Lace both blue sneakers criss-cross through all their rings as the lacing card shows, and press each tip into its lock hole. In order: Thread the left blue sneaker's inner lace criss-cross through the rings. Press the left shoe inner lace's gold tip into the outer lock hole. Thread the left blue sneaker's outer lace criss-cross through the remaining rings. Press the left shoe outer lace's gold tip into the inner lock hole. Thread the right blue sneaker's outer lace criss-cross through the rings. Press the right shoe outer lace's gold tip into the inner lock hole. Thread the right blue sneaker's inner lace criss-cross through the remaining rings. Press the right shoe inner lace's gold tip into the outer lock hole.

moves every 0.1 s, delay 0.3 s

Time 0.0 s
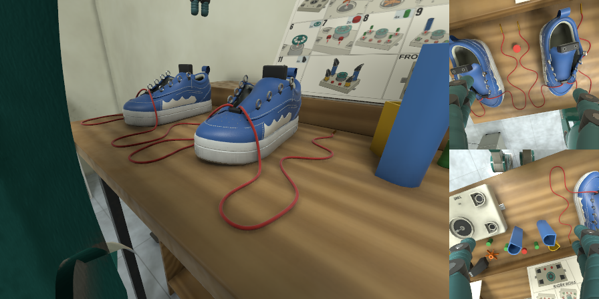C524 R549463272500600500446500584126t500425646i512574647m488574647e586417208 L498476351500600501553501415126t500575645i512426647m488426647e430417320 E557524

hold
B499501501
B498505504
B495511509
B493517513
B491521517
B488525520
B486528523
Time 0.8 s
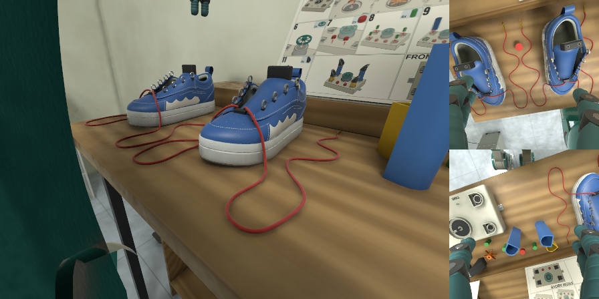C524 R549463272500600500446500584126t500425646i512574647m488574647e585417208 L498476351500600501553501415126t500575645i512426647m488426647e430417320 E557524

B485532525
B485534527
B484535528
B483536529
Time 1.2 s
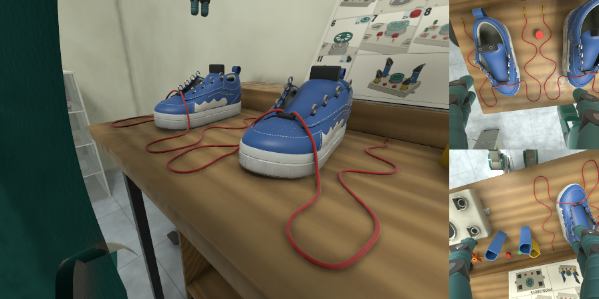C524 R549463272500600500446500584126t500425646i512574647m488574647e585417208 L498476351500600501553501415126t500575645i512426647m488426647e430417320 E557524

B484535529
B484534528
B485532526
B486530524
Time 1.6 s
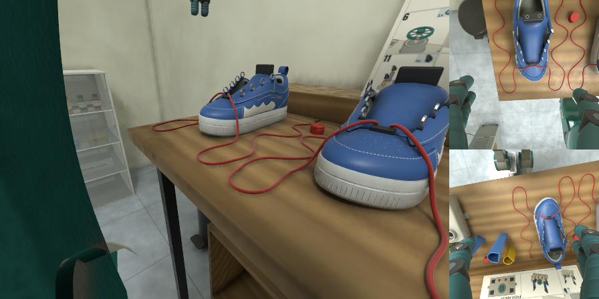C524 R549463272500600500446500584126t500425646i512574647m488574647e586417208 L498476351500600501553501415126t500575645i512426647m488426647e430417320 E557524

B488526521
B489523519
B492518515
B494513511
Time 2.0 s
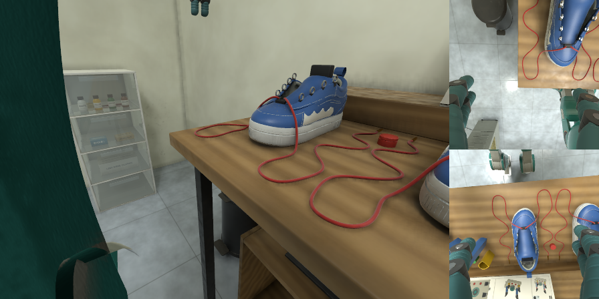C524 R549463272500600500446500584126t500425646i512574647m488574647e586417208 L498476351500600501553501415126t500575645i512426647m488426647e430417320 E557524

B497508506
hold
hold
hold
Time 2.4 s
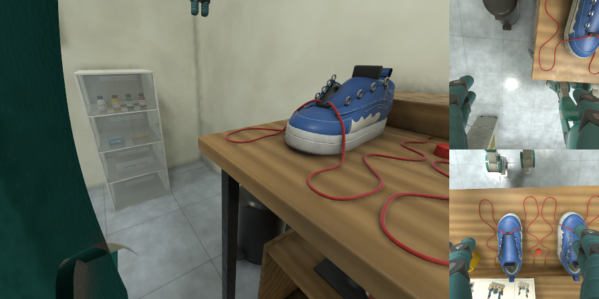C524 R549463272500600500446500584126t500425646i512574647m488574647e586417208 L498476351500600501553501415126t500575645i512426647m488426647e430417320 E557524

hold
hold
E497499
E481495
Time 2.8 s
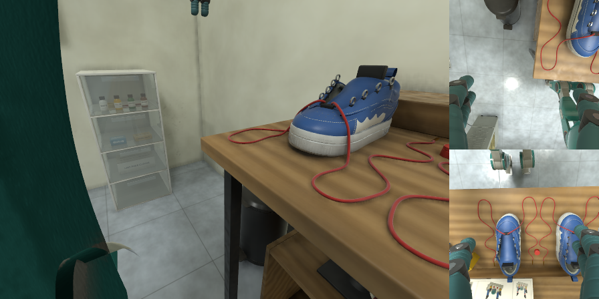C524 R549463272500600500446500584126t500425646i512574647m488574647e585417208 L498476351500600501553501415126t500575645i512426647m488426647e430417320 E557524

E453488
E419480
E389473
E369468
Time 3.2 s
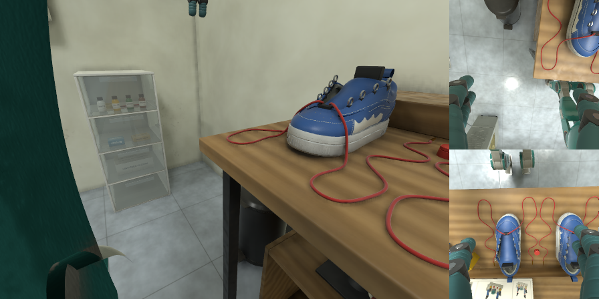C524 R548463273500600500444500583126t500425646i512574647m488574647e586417210 L495476351500600501555501417126t500575645i512426647m488426647e428417319 E556524

E362466
E370467
E392473
E424481
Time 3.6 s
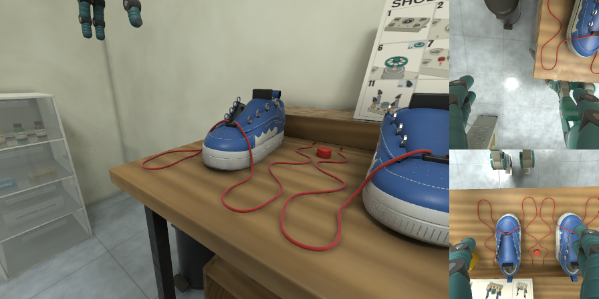C518 R523466288500600500415500553126t500425646i512574647m488574647e584420245 L444479338500600501584501446126t500575645i512426647m488426647e395420281 E532518

hold
hold
hold
hold
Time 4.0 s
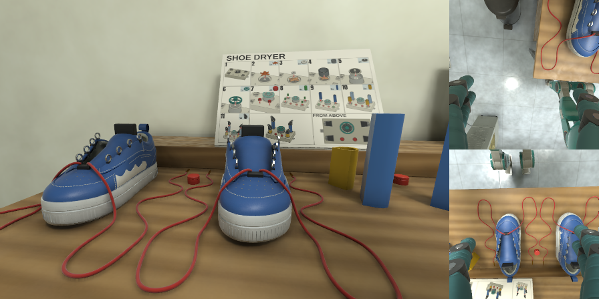C511 R489470291500600500400500506126t500425646i512574647m488574647e562423282 L395482296499600501600501493126t500575645i512426647m488426647e380423223 E504511

hold
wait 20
R500485507t500507500i500493500m500493500 L515500510t500492500i500508500m500508500e490511514
R500473513t500512500i500488500m500488500 L527500518t500488500i500512500m500512500e486517526
R500480510t500511500i500489500m500489500 L519501513t500489500i500511500m500511500e492511519
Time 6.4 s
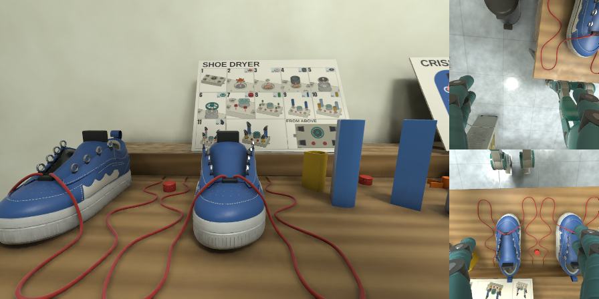C510 R484470290500600500400500499126t500425646i512574647m488574647e558424286 L390483289499600500600501499126t500575645i512426647m488426647e380424216 E500510

R500494504t500509499i500490499m500490499 Lt500491500i500511500m500511500
Rt500507500i500489500m500489500 Lt500493500i500511500m500511500
Rt500506500i500489500m500489500 Lt500494500i500511500m500511500
Rt500506500i500488500m500488500 Lt500494500i500511500m500511500
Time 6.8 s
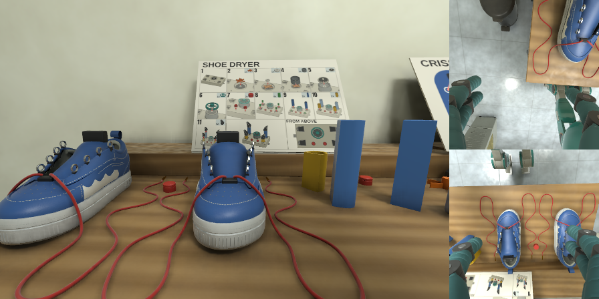C510 R484463293500600500400500500110t500436646i512563647m488563647e557422285 L398483294499600500600501499110t500564646i512437647m488437647e377428223 E500510

Rt500507500i500489497m500489497 Lt500494500i500511497m500511497
Rt500507499i500489492m500489492 Lt500493500i500511493m500511493
R499501502501501501500t500508500i500487486m500487486 Lt500492500i500512487m500512487
R497502505503502502500t500509497i500488487m500488487 Lt500491497i500512486m500512486
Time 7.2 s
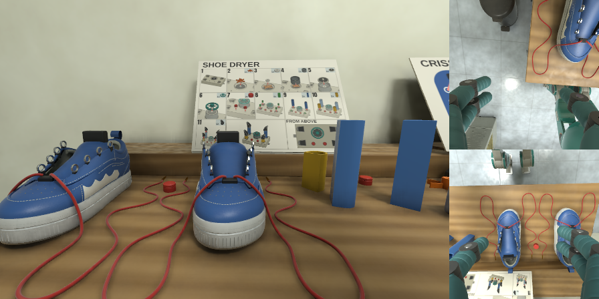C510 R484463294500600500400500499089t500444646i512550647m488550647e557422285 L398483294499600501600501499089t500556646i512450647m488450647e376428223 E500510

R496503509505503503500t500509494i500489492m500489492 Lt500491494i500511491m500511491
R494504513507503504500t500509490i500490496m500490496 Lt500491490i500510496m500510496
R492505516509504505500t500513487i500490499m500490499 Lt500490487i500510499m500510499
R490504518510505506500t500511490i500494500m500494500 Lt500489489i500513499m500513499
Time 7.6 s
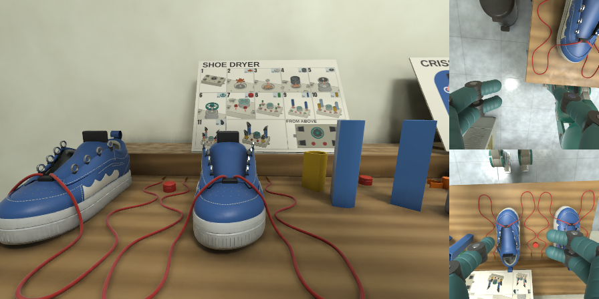C510 R484463295499600502400499501062t500453645i512533634m488533634e557422285 L398483294499600501600501499063t500547646i512466635m488466635e376428223 E500510

R488503521512505507500t500508494i500495500m500495500 Lt500491494i500512500m500512500
R486503524513505509500t500505498i500495500m500495500 Lt500493498i500505500m500505500
R485501525514504510500t500505500 Lt500495500i500505500m500505500
R484499527516503512500t500506500 Lt500495500
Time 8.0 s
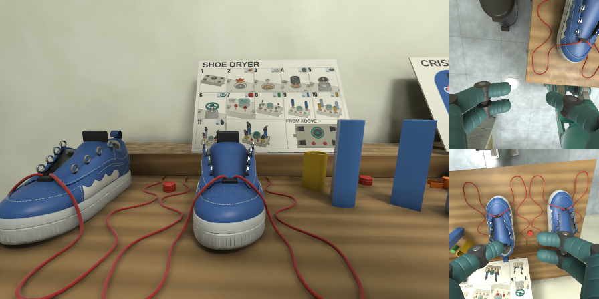C510 R480465302492599515401491506036t500469632i512522631m488522631e558422285 L398483294499600501600501499037t500533632i512479631m488479631e376428223 E500510

R481496527517502513500t500507500 Lt500489500
R480493525518501515500 Lt500496499
R478490523518499516500t500505500 Lt500496498i500503499m500503499
R476487520518496517500t500501499i500498499m500498499 Lt500495500i500499500m500499500
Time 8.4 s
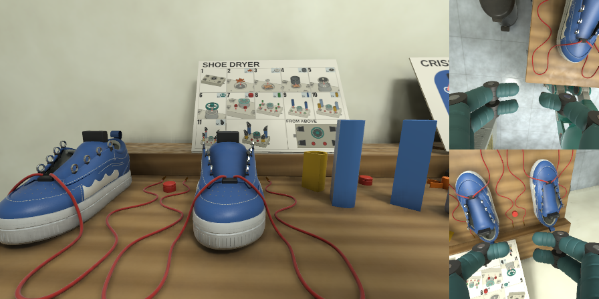C510 R473465313479591536404475509025t500475630i512517631m488517631e559423286 L398483294499600501600501499022t500526630i512487631m488487631e376428223 E500510

R475484514518494517500t500501500i500500499m500500499e506504502 Li500499500m500499500
R473482507517491517500t500501500i500501500m500501500e507502501 Lt500498500i500499500m500499500
R472481499516487517500i500501500m500501500e507503502 Lt500499499i500501499m500501499
R472482490516484517500e508504502 Lt500498500i500500501m500500501
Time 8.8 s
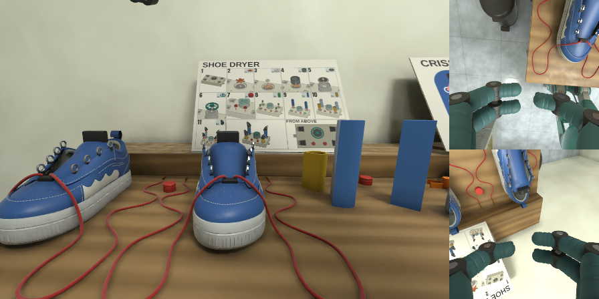C510 R463461324459571557412452498019t500481630i512517631m488517631e561425287 L398483294499600501600501499013t500519629i512489630m488489630e376428223 E500510

R474485481515481515500e508505502 Lt500498500i500501500m500501500
R475487471513478513500e508505502 Li500499500m500499500
R477489462512475512500e508505503
R482493455512473510500e509506503
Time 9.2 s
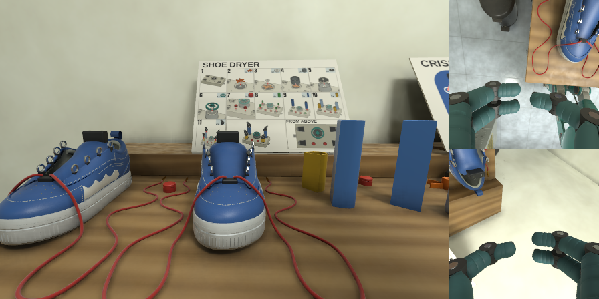C510 R450452324434543561430435469018t500482630i512517630m488517630e564426288 L398483294499600501600501499010t500515629i512488630m488488630e376428223 E500510

R488494451513471507500e510507503
R495494449515470505500e512510504
R502492451518470504500e514512505
R510493455521470503500e516514505
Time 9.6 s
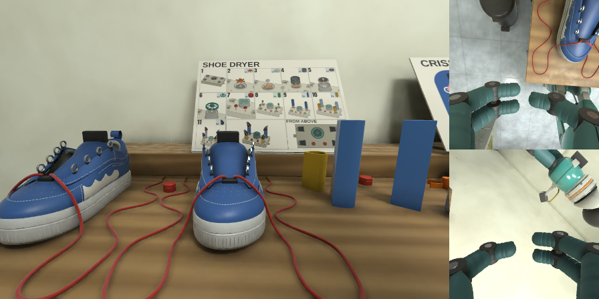C510 R440447307410519538459434437018t500482630i512517630m488517630e567428288 L398483294499600501600501499010t500514629i512487630m488487630e376428223 E500510

R516497461524472501500
R522504468527474499500
R526511474528476498500e517517504
R528519482528479496500e516518504
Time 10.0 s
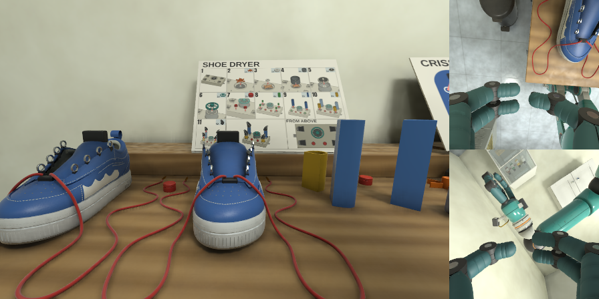C510 R440444285400509498497453412018t500482630i512517630m488517630e573432290 L398483294499600501600501499010t500514629i512487630m488487630e376428223 E500510

R530527492529482493500e516515502
R531531500528485490500e515513501
R532534508527487488500e513513501
R533536516527490487500e514513500
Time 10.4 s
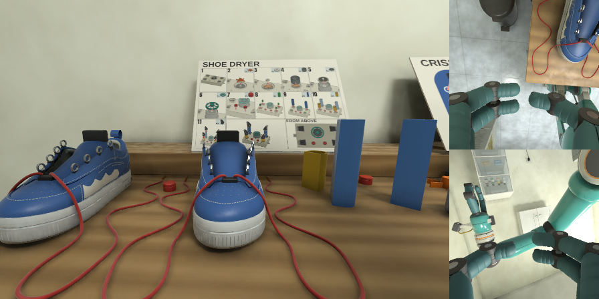C510 R451449272407520469530491405018t500482630i512517630m488517630e581438291 L398483294499600501600501499010t500514629i512487630m488487630e377428223 E500510

R533536522525493487500e513509498
R534534527524495485500e513509498
R533530531523497485500e511508498
R533527534521500485500e510508498
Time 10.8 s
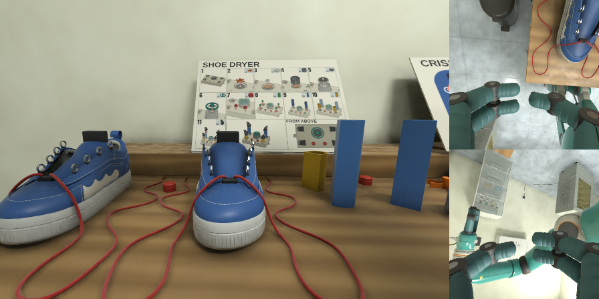C510 R466464275419548466549523416018t500482630i512517630m488517630e587444291 L398483294499600501600501499010t500514629i512487630m488487630e376428223 E500510

R533522535519501485500e509507498
R533519535518503485500e509507498
R532516533516504486500e507506498
R529511529514504488500e507503497
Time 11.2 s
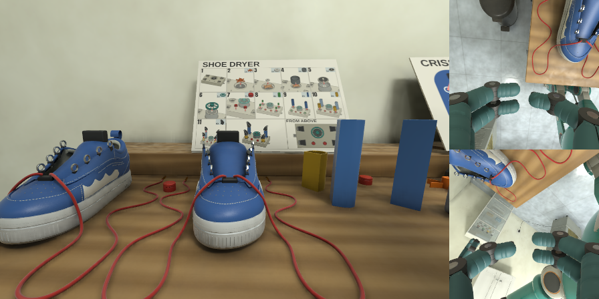C510 R481479289434573484559538429018t500482630i512517630m488517630e593448290 L398483294499600501600501499010t500514629i512487630m488487630e376428223 E500510

R528509527512504489500e506505498
R525505523510504490500e505503498
R521504520509504491500e503502499
R518504516507504493500e503503499
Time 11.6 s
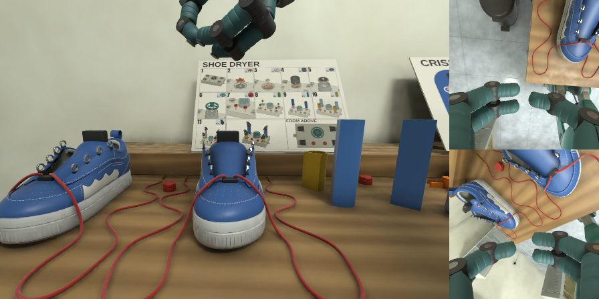C510 R495486304450586506564542436018t500482630i512517630m488517630e597451289 L398483294499600500600501499010t500514629i512487630m488487630e377428223 E500510

R514501512505503495500e504501498
R510501509504502496500e502500499
R505500505
hold
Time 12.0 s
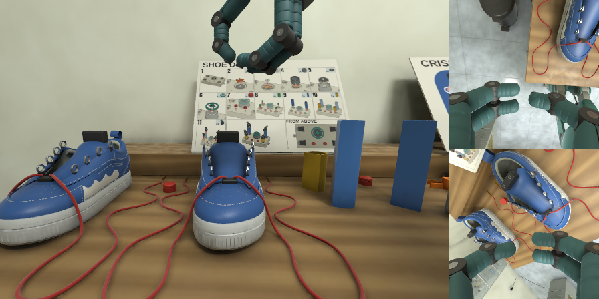C510 R505488313462590521566542437018t500482630i512517630m488517630e599453288 L398483294499600501600501499010t500514629i512487630m488487630e376428223 E500510

hold
hold
hold
L501499501
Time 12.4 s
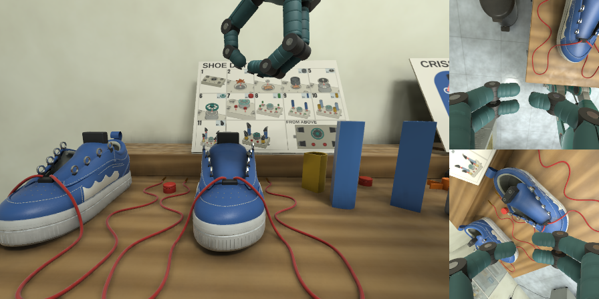C510 R508489316466591524566542438018t500482630i512517630m488517630e600454288 L398483294499600501600501499010t500514629i512487630m488487630e376428223 E500510

L501498502501500499500
L502495504503501498500
L503491507505502496500e496508499
L504490509506502494500e492513501
L504493510505500493500e489516503
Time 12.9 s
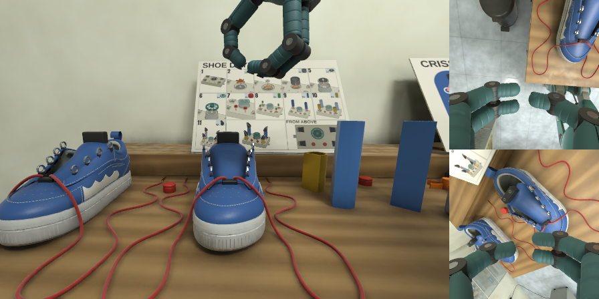C510 R508489316466591524566542438018t500482630i512517630m488517630e600454288 L398483295500600501600500499010t500514629i512487630m488487630e376428223 E500510

L504498510502497491500e487520508
L506506509499495489500e486526513
L509509510498495488500e486530516
L512510511497495488500e487532521
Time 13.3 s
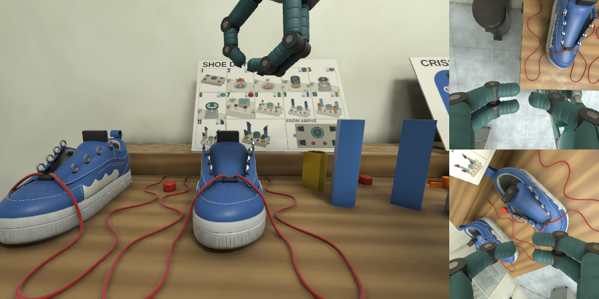C510 R508488316466591524566542438018t500482630i512517630m488517630e600453288 L400479298508599509600493497010t500514629i512487630m488487630e373433223 E500510

L516511513495495488500e490533526
L522511515494496488500e494533531
L526512516492498489500e498533535
L532509516492499490500e503532540
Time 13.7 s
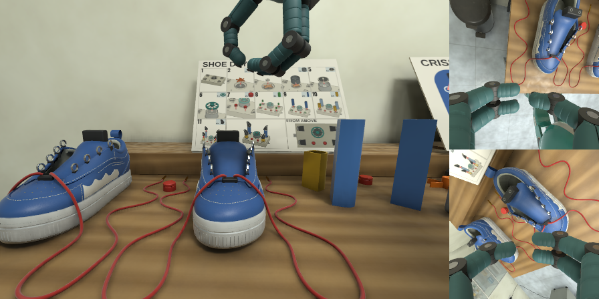C510 R508488316466591524566542438018t500482630i512517630m488517630e600453288 L404482303524597507597475505010t500514629i512487630m488487630e367445230 E500510

L538507516491500491500e509530544
L542506516490501492500e515527545
L546504516490502495500e521521548
L547504520491500499500e527514548
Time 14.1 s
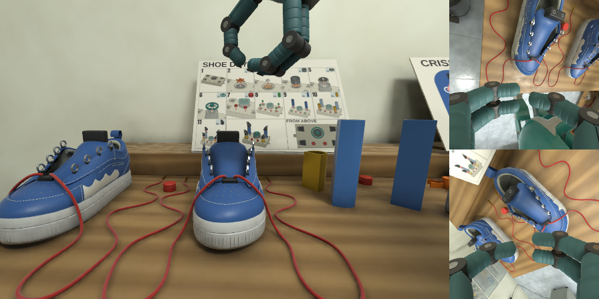C510 R508488316466591524566542438018t500482630i512517630m488517630e600453288 L415486309540592498591460512010t500514629i512487630m488487630e366460246 E500510

L545507526491494505500e532506547
R501500500 L541509529493490510500e535498543
L541507529495489512500e536492537
L540503526498489513500e537486532
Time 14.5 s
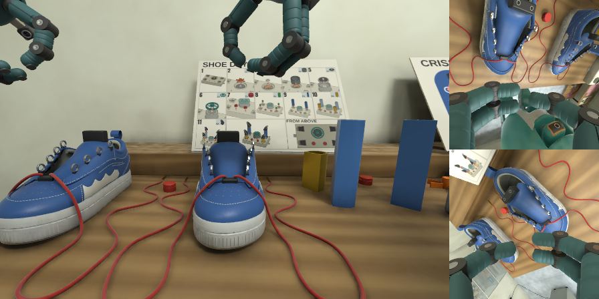C510 R508489316466591524566542438018t500482630i512517630m488517630e600453288 L435488317547587485588456518010t500514629i512487630m488487630e375469266 E500510

L538503522500490515500e538483528
L535500520502490515500e538480524
L531497517503490514500e535482519
L527495514504491513500e533483515
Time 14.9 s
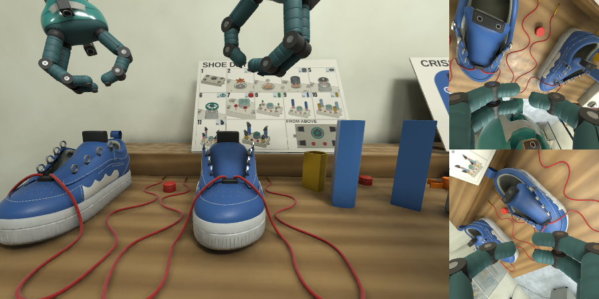C510 R508489316466591524566542438018t500482630i512517630m488517630e600453288 L452491329534592483590473535010t500514629i512487630m488487630e392466284 E500510

L524494512505492513500e531482511
L520492510506493511500e527482508
L516495508506494509500e521486504
L512496506505495507500e516487502
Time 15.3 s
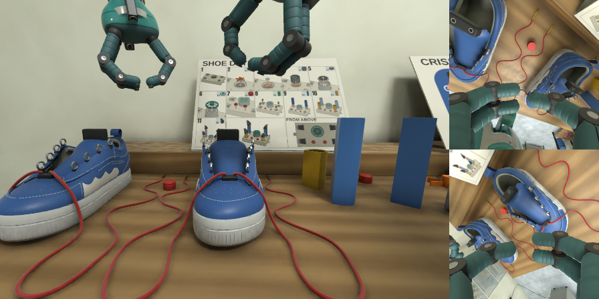C510 R508488316466591524566541438018t500482630i512517630m488517630e600453288 L466490337516598489587491548010t500514629i512487630m488487630e408457293 E500510

L508497504503496505500
L504497502502498502500
hold
hold
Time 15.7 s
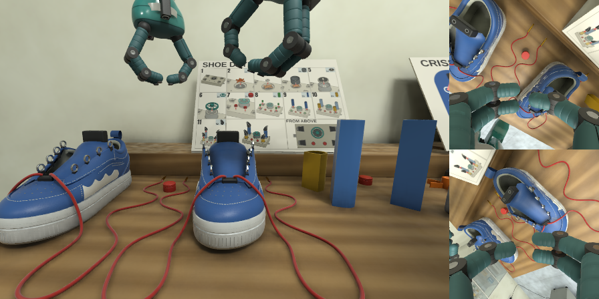C510 R508488316466591524566542438018t500482630i512517630m488517630e600453288 L473488341502600498583499556010t500514629i512487630m488487630e418451295 E500510

hold
hold
R500511507 L501517507
R500520513 L501535514
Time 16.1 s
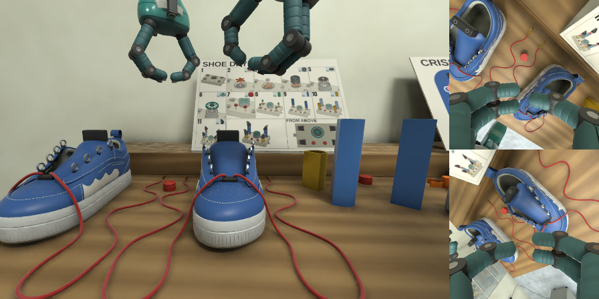C510 R508488316466591524566542438018t500482630i512517630m488517630e600453288 L474487341500600500582500557010t500514629i512487630m488487630e420450295 E500510

R500521513 L500542515
R501515509 L501540511
R501511504 L502538507
R500508501 L501538506
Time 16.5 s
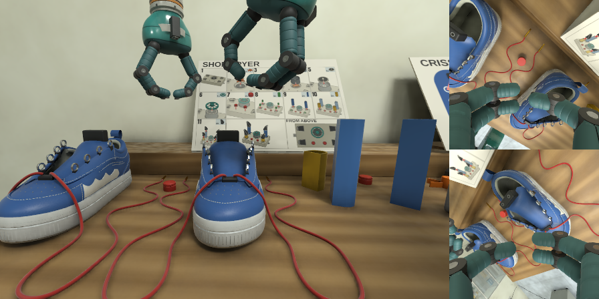C510 R508493319466591524566542438018t500482630i512517630m488517630e600456289 L474497345500600500582500557010t500514629i512487630m488487630e420454297 E500510

R500507500 L501538507
R500506500 L502538507
R500506500 L502538506
R500506500 L501535505
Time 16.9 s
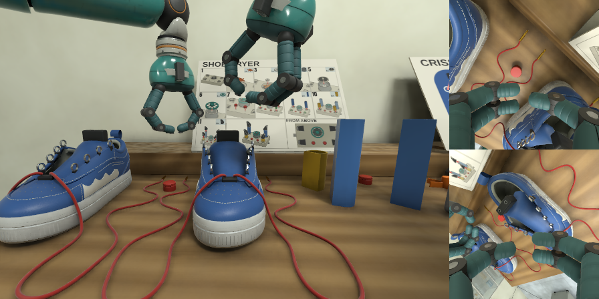C510 R508498321466591524566542438018t500482630i512517630m488517630e600459289 L475513349500600500582500557010t500514629i512487630m488487630e421462298 E500510

L501522503
hold
hold
L500500499
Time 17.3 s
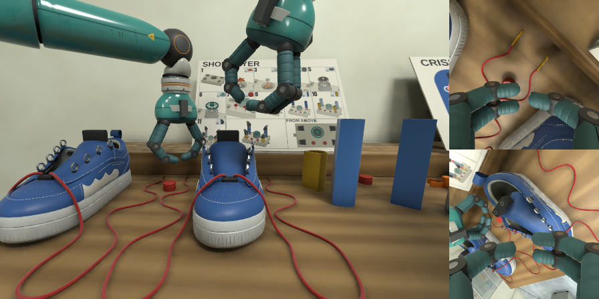C510 R509501321466591524566542438018t500482630i512517630m488517630e600460289 L475529351500600499582500557010t500514629i512487630m488487630e422471299 E500510

L501501501
L504502511500502501500t500498499i500501499m500501499
L508504519500503501500t500498500i500502500m500502500
L508510516500502500500t500499500i500501500m500501500
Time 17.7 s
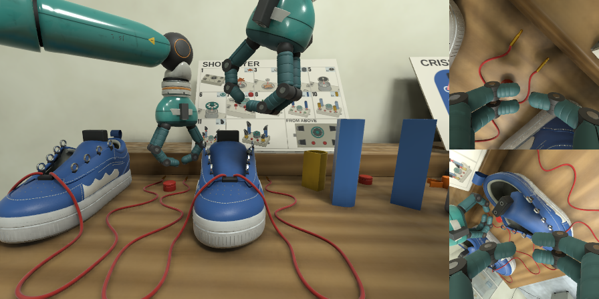C510 R508501321466591524566542438018t500482630i512517630m488517630e601460289 L476529352500600500582500557010t500514629i512487630m488487630e422472300 E500510

L505516510501501500500t500497499i500502500m500502500
L501520504501501500500t500501501i500499501m500499501
L500520501t500499500i500501500m500501500
L500513500t500501501i500500501m500500501
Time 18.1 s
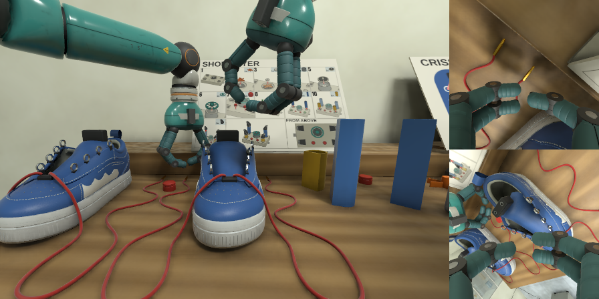C510 R509501321466591524566542438018t500482630i512517630m488517630e600460289 L478533358500600499584501555007t500512629i512488630m488488630e430473301 E500510

hold
hold
hold
L498502501500501500500
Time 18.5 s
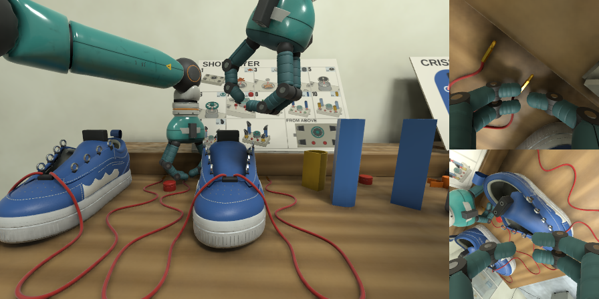C510 R508501321466591524566542438018t500482630i512517630m488517630e601460289 L479539358500600500584500554006t500512629i512489631m488489631e431477301 E500510

L497504501500502500500
L498506500
L500506500
hold
hold
